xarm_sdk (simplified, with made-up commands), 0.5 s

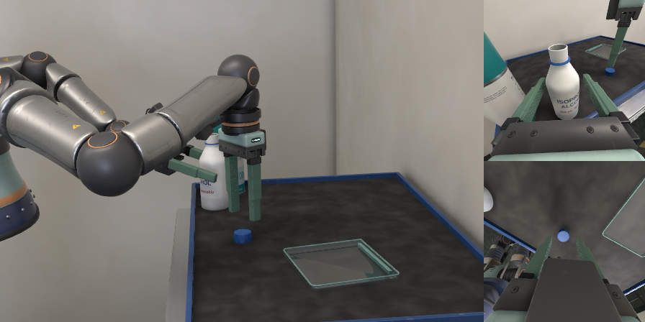R 297 -516 57, 1 1 -100, -22 -98 -1, 50. L 403 -360 77, 31 -92 -25, -95 -32 0, 76. Camera -534 -1272 429, 72 65 -25, 67 -75 -4
right.set_servo_cartesian([296.7, -515.9, 57.2, -179.5, -0.6, -12.6])
right.set_gripper_position(528)
left.set_servo_cartesian([402.5, -359.6, 76.6, -179.5, -75.3, -71.6])
left.set_gripper_position(807)

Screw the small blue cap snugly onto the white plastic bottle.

right.set_servo_cartesian([291.9, -513.3, 16.4, -179.5, -0.6, -12.6])
right.set_gripper_position(424)
left.set_servo_cartesian([401.4, -360.2, 76.7, -179.5, -75.3, -71.6])
left.set_gripper_position(727)
